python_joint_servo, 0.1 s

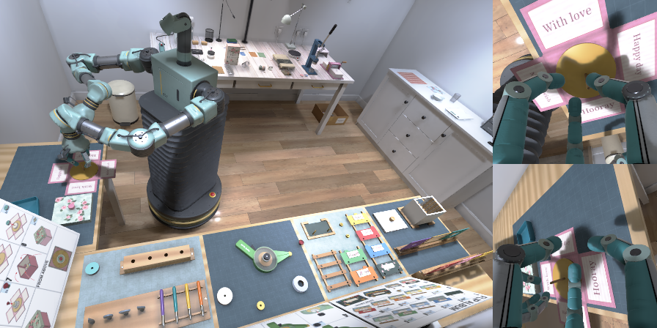R joints 70 52 -82 138 59 -107 -62, 514 -215 108, 77 0 -64, -64 0 -77, 37, tips 0 -27 147, 23 13 146, -23 13 146. L joints 79 0 -73 68 116 -127 -96, 555 -46 78, 3 3 -100, 90 -43 2, 31, tips 0 24 147, 20 -11 147, -20 -11 146. Torso joints 309. Base. Camera 789 839 987, -62 -31 -72, -61 77 19
right.servo_j([1.219, 0.911, -1.438, 2.414, 1.035, -1.872, -1.078])
right.gripper.move(0.037)
right.move_thumb(0.000, -0.027, 0.147)
right.move_index(0.023, 0.013, 0.146)
right.move_middle(-0.023, 0.013, 0.146)
left.servo_j([1.382, -0.006, -1.281, 1.186, 2.021, -2.215, -1.677])
left.gripper.move(0.031)
left.move_thumb(0.000, 0.024, 0.147)
left.move_index(0.020, -0.011, 0.147)
left.move_middle(-0.020, -0.011, 0.146)
torso.move(0.309)
base.move(0.000, 0.000, 0.000)

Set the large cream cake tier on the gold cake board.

right.servo_j([1.219, 0.910, -1.438, 2.414, 1.036, -1.873, -1.077])
right.move_index(0.024, 0.013, 0.146)
left.servo_j([1.469, 0.178, -1.364, 1.436, 2.139, -2.255, -1.451])
left.gripper.move(0.075)
left.move_thumb(0.000, 0.047, 0.147)
left.move_index(0.041, -0.024, 0.147)
left.move_middle(-0.041, -0.024, 0.146)
